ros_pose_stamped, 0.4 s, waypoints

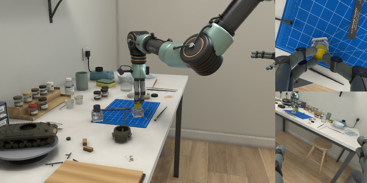R 497 -358 899, 36 92 -14, 90 -30 33, 126, tips 0 -75 146, 12 74 147, -12 74 147. L 456 445 822, 1 1 -100, 93 -38 1, 8, tips 0 11 141, 12 -15 145, -12 -14 145. Camera -452 976 1162, 83 -48 -28, -50 -86 0
right_pose: {position: {x: 0.4968, y: -0.3584, z: 0.8992}, orientation: {x: -0.543, y: -0.526, z: -0.595, w: 0.273}}
right_gripper: {position: 0.1261}
right_thumb: {thumb_x: 0.0000, thumb_y: -0.0749, thumb_z: 0.1456}
right_index: {index_x: 0.0115, index_y: 0.0736, index_z: 0.1467}
right_middle: {middle_x: -0.0115, middle_y: 0.0736, middle_z: 0.1467}
left_pose: {position: {x: 0.4562, y: 0.4450, z: 0.8222}, orientation: {x: 0.829, y: 0.559, z: 0.008, w: 0.001}}
left_gripper: {position: 0.0080}
left_thumb: {thumb_x: 0.0000, thumb_y: 0.0107, thumb_z: 0.1412}
left_index: {index_x: 0.0115, index_y: -0.0150, index_z: 0.1451}
left_middle: {middle_x: -0.0115, middle_y: -0.0137, middle_z: 0.1450}

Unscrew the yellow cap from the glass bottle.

right_pose: {position: {x: 0.4991, y: -0.3565, z: 0.8985}, orientation: {x: -0.544, y: -0.527, z: -0.593, w: 0.272}}
left_pose: {position: {x: 0.4552, y: 0.4457, z: 0.8106}, orientation: {x: 0.766, y: 0.643, z: 0.003, w: -0.004}}
left_gripper: {position: 0.0000}
left_thumb: {thumb_x: 0.0000, thumb_y: -0.0127, thumb_z: 0.1284}
left_index: {index_x: 0.0115, index_y: 0.0082, index_z: 0.1351}
left_middle: {middle_x: -0.0115, middle_y: 0.0091, middle_z: 0.1341}
